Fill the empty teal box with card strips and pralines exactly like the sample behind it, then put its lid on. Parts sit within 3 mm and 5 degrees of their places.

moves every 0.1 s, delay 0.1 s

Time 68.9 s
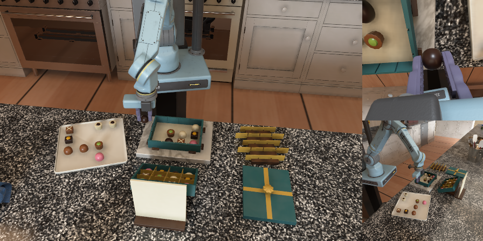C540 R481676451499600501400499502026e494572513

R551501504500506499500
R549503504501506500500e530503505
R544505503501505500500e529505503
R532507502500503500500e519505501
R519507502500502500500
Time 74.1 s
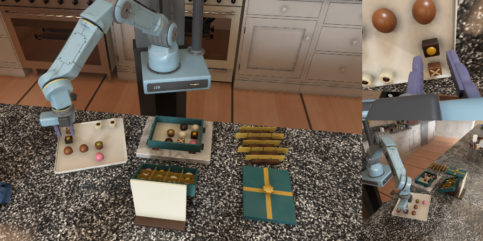C540 R408685443500600501402500479032e449593500

R500507500500499500500
R500514500500498500500
R500516500
R500513500
R500509500
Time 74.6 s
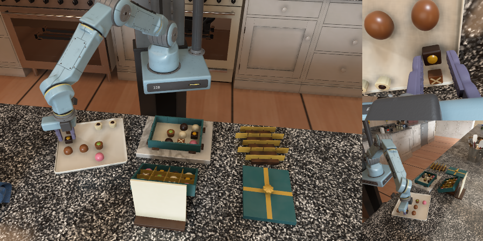C540 R408691443500600501403500478032e448595498

R499504500
R500501500
R500500500500500500487
hold
hold
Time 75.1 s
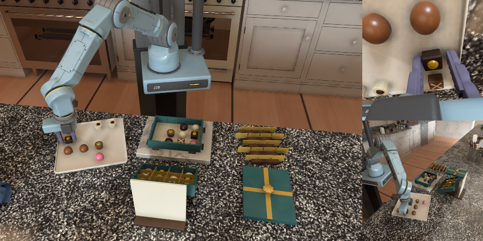C540 R408693443500600501403500477030e447597498

R500500500
R500500500500500500491
hold
hold
R500500500500500500504
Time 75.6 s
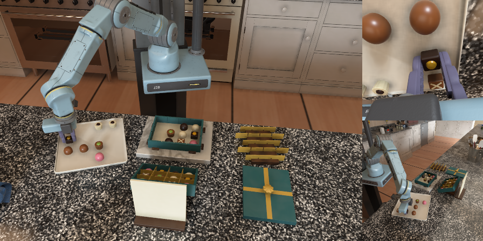C540 R408693443500600501403500477023e447597498

hold
hold
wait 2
R500489500
R503477500
R514467502500502501500
